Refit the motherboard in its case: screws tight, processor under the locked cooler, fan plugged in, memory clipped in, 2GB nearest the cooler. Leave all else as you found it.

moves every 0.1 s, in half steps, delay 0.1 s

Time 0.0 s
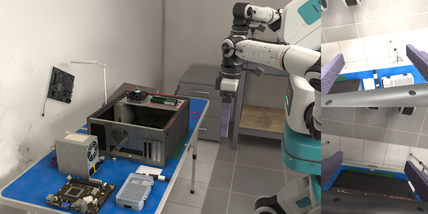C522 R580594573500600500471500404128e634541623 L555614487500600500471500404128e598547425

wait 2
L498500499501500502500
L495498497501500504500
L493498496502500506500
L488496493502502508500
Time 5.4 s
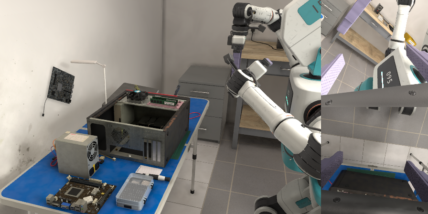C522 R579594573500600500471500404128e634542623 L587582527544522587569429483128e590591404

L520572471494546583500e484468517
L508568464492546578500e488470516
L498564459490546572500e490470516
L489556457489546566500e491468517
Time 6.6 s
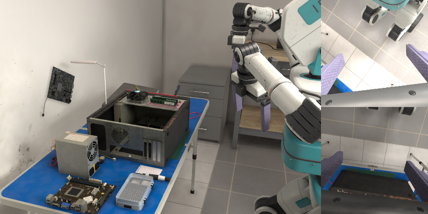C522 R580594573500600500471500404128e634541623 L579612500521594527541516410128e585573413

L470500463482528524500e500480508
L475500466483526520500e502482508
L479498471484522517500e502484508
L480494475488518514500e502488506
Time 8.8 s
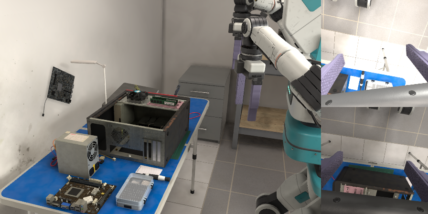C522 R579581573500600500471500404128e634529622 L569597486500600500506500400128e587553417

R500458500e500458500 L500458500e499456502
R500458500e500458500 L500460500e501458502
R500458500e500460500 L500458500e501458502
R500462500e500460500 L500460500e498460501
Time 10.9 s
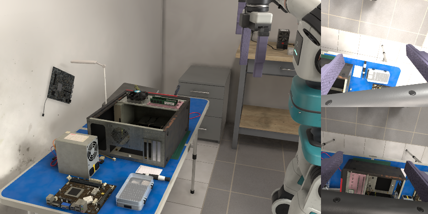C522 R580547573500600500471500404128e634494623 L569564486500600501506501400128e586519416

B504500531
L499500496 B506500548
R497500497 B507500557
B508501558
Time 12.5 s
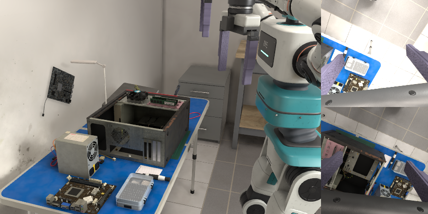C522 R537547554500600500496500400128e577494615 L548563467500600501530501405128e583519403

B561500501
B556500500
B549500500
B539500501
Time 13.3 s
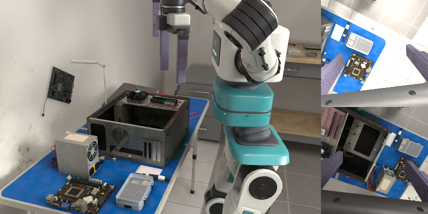C522 R495547555500600500496500400128e536494617 L507564468500600500531500405128e542518405

B501500481
L498500501 B504500468
R497502503 L494500502 B507500457
B508500447
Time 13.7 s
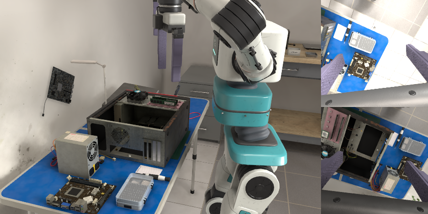C522 R497547560500600500491500400128e541494619 L504564472500600500525500403128e535518408

R501500502 B509499439
B509499433
L501500502 B510499428
L501500502 B510500425
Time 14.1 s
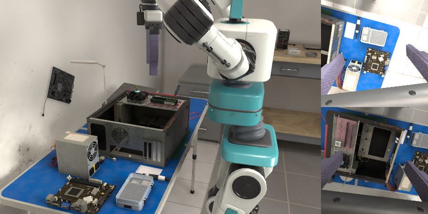C522 R501547576500600500473500404128e554494627 L491564489500600500507500400128e510518420

B510500425
B510499426
B510499429
R501500502 B509499435
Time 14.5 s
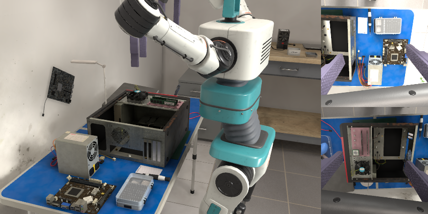C522 R509547595500600500451500413128e574494632 L480564512500600500484500401128e483518441

B507500442
B506500451
B505500461
R499500498 B504500472
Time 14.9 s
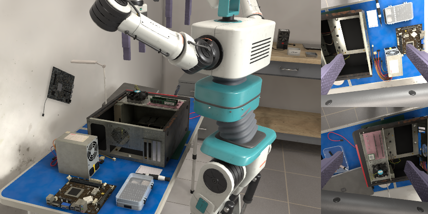C522 R520547608500600500436500423128e589494633 L476564532500600500467500406128e465518461

L499500498 B502500484
hold
R499498496
hold
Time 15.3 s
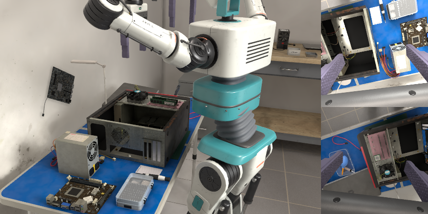C522 R523547612500600500432500427128e594494632 L475564538500600500461500408128e461518468

hold
hold
hold
hold
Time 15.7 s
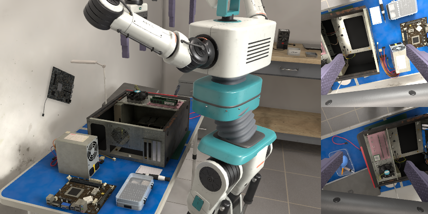C522 R523547611500600500432500426128e594494632 L475563538500600500462500408128e461518467

R503522511482512497500 L513516523500500500460
R507544523463524495500 L526534551500498500460
R509556535452530492500 L537546574500498500460
R509558535450530492500 L544554585e498466582
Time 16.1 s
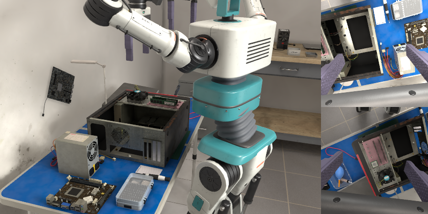C522 R524553614502598482424489436128e595499638 L479568545500600500462499407128e460516472

R507556531450530492500 L548558588502498499500e501468592
R507552531450530492500 L548558588502498499460e501476600
R506552534452532492500 L546558590502498499460e504486603
R505552536452532492500 L546560590502498499460e511492605
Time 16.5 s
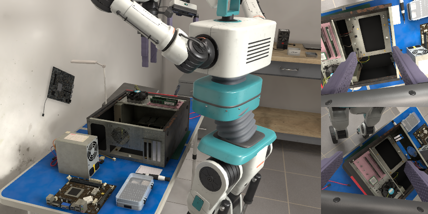C522 R525565622498584446411474463128e600514651 L489581564499600499463499407063e460510493

R504550534450532492500 L548560590504498499460e515500606
R503550537450530492500 L548558590504498499476e522506606
R503550539452530492500 L546558590e526514605
R501548539452532492500 L546558590502498499500e531522603
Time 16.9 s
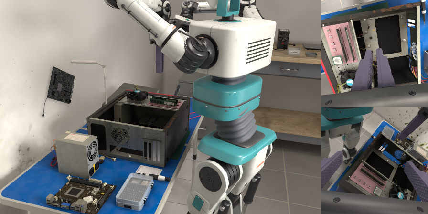C522 R526577630487558419404472496128e606530659 L500594583500600499465499406009e464509517

R501546539452532492500 L546558590e536528600
R502548541452530492500 L546560590502498499500e541536594
R501548544450530492500 L546560590e546542589
R499546546452532492500 L545564587504498499500e548548582
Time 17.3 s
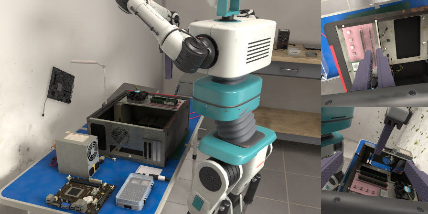C522 R527587639469526409405483528128e609545662 L510608603500600498466498406009e472515540

R498542542458528494500 L538578570
R500534534465522496500 L530592551
R499520517480512498500 L520588532
R499506504493504498500 L509576516
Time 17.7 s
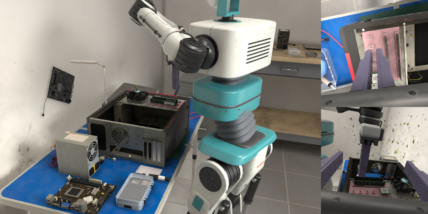C522 R527596647452501412412499548128e609558663 L519625616501600499467499406009e481528556

L502558506
L499542502
L498522501
hold
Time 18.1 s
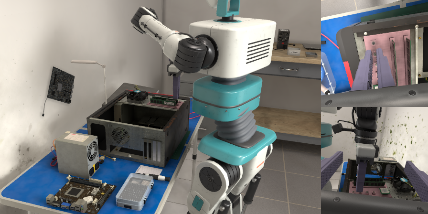C522 R526596647451500413413500549128e609560663 L519637618500600500467500406009e483536561

hold
R500500500
L498502501
L500506500
L500510500499498502500
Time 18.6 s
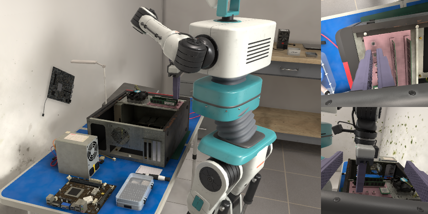C522 R527596647451500413413500549128e609560663 L519637618500600500467500406009e483536561

L500510500
L500508500500500500500
L500506500
L500506500
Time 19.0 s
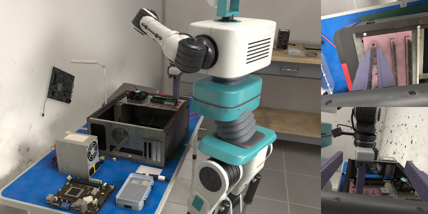C522 R527596647451500413413500549128e609560663 L519639618500600500468500405009e484538561

hold
hold
hold
hold
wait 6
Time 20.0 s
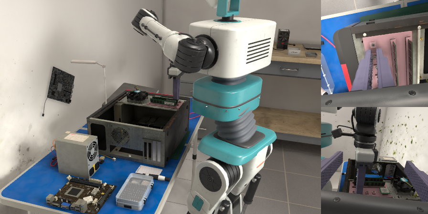C522 R527596647451500413413500549128e609560663 L519640617500600500467500405009e484538561

hold
L500502500500500500497
hold
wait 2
L500502500500500500497
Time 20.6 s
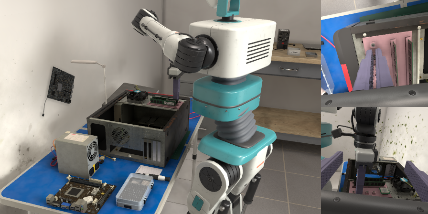C522 R527596647451500413413500549128e609560663 L519640617500600500467500405006e484538562

hold
hold
L498502501500500500504
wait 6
L500498500
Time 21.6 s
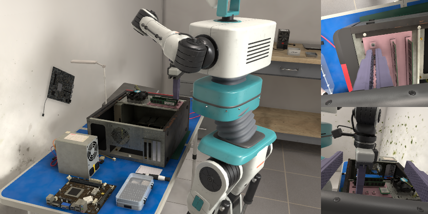C522 R527596647451500413413500549128e609560663 L519640617500600500467499405006e484538562

L500492500
L501484502
L500476500e501482496
L494458494e493466485
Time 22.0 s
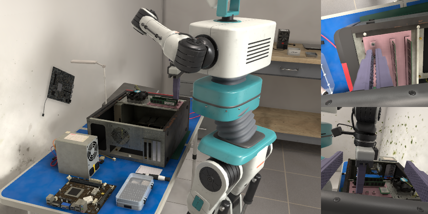C522 R526596647451500413413500549128e609560663 L519638618500600500467499405006e483537561

L483446480
L456458451
L431480423500498500500
L418494410
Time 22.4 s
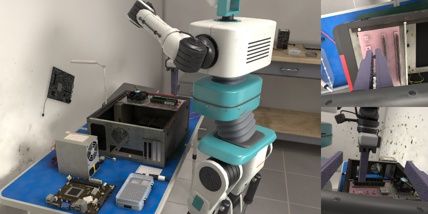C522 R527596647451500413413500549128e609560663 L515629612499600500467500405006e478529555

L419500405498498499500e437474415
L417502406e444478412
L417502406498498501500e448484405
L417502406498498501500e453492399
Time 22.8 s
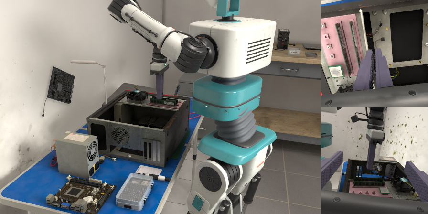C522 R527596647451500413413500549128e609560663 L497628592500600501469501405006e464523536

L417502406e450510392
L418500408498498501500e449534380
L417502406e456550369
L417504406e470560365
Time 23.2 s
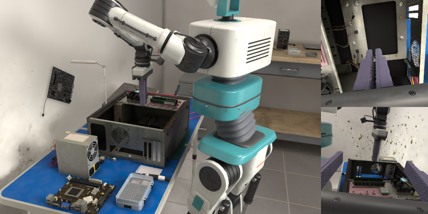C522 R527596647451500413413500549128e609559663 L479628572500600501470501405006e452525510

L419502405e487562366
L424504400496498501500e503556372
L431508396e517558371
L444512390499498502500
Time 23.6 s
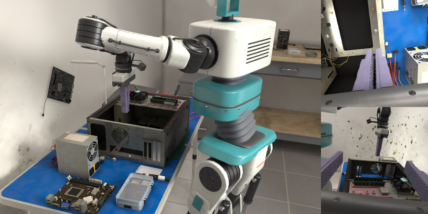C522 R526596647451500413413500549128e609560663 L461629550501600501471501404006e449538480

L456516384
L466518381
L470522380
L472524379
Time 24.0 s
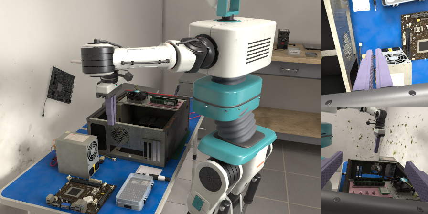C522 R527596647451500413413500549128e609560663 L451632526500600501472501404006e460551451

L472524379
L472530379
L472538381
L475544382
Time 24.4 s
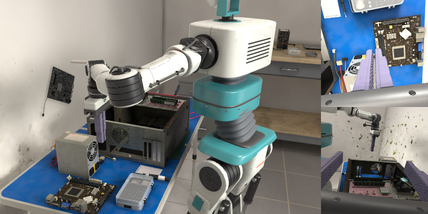C522 R527596647451500413413500549128e609560663 L446638500500600501472501404006e480563432

L475548384
L477556390e554512479
L478566400e540510486
L483582430e509494495
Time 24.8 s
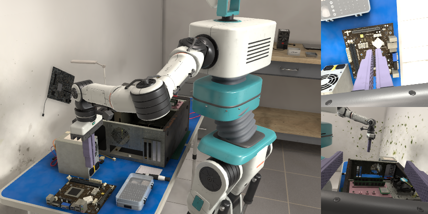C522 R527596647451500413413500549128e609559663 L441648475500600501472501404006e495567425

L492592459e475474506
L495580483e456466513
L498558494e460474514
L500530500
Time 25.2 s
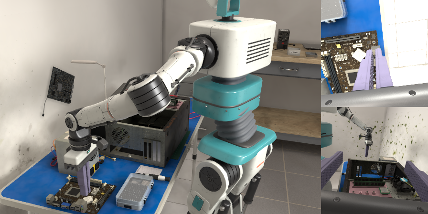C522 R526596647451500413413500549128e609559663 L438667464500600500472500404006e492563426

hold
L501500502
hold
hold
L508506500
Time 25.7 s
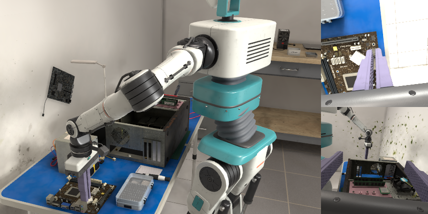C522 R526596647451500413413500549128e609560663 L438671464500600500472500404006e489561427

L516514499499502498500e494490502
L516520497e487490506
L510522497e485490507
L503526497e478490511
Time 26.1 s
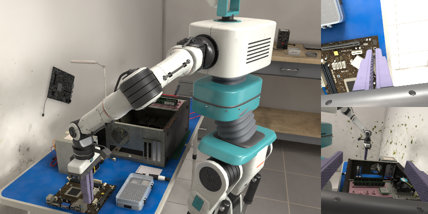C522 R527596647451500413413500549128e609560663 L441673464500600500471500404006e488560428

L502528499e471490515
L500524500e470492518
L500518500e479494513
L500514500e484496509
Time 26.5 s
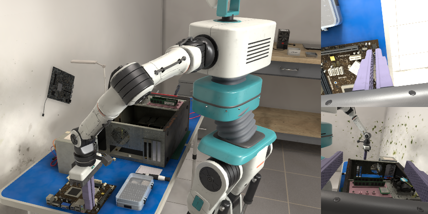C522 R526596647451500413413500549128e609560663 L441679463501600500471500404006e482558431

L500510500e488496508
L500508500e488498508
L500506500e489494505
L500504500e495498504
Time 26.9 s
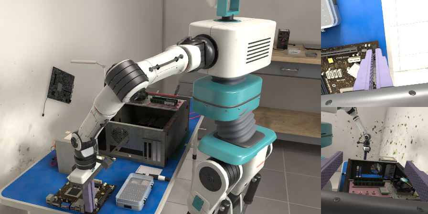C522 R527596647451500413413500549128e609559663 L441682463500600500471500404006e479557433

hold
hold
hold
L500500500
L500496500
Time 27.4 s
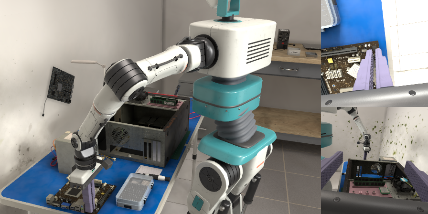C522 R527596647451500413413500549128e609560663 L441682463500600500471500404006e478557433

L500494500
L500494500e498494499
L500498500e492492502
L502506499e491494505
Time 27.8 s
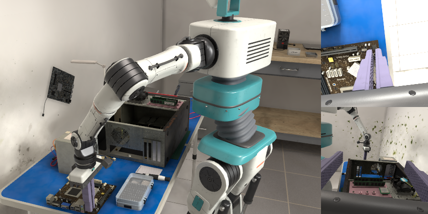C522 R527596647451500413413500549128e609560663 L441681463500600500471500404006e479556433

L499508498e493498504
L500506500e493500504
Le494500502
hold
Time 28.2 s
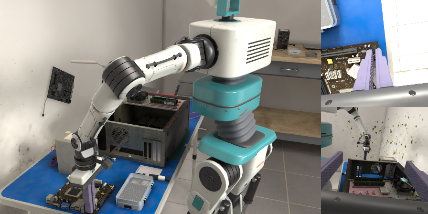C522 R527596647451500413413500549128e609560663 L441682463500600500471500404006e477556434

L500500500
hold
hold
L500500500500500500510
L500500500500500500507
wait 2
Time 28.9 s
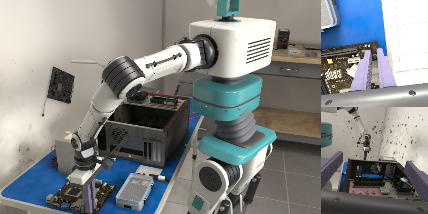C522 R526596647451500413413500549128e609560663 L441682463500600500471500404016e477555434

hold
hold
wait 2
L500478500
L500456500
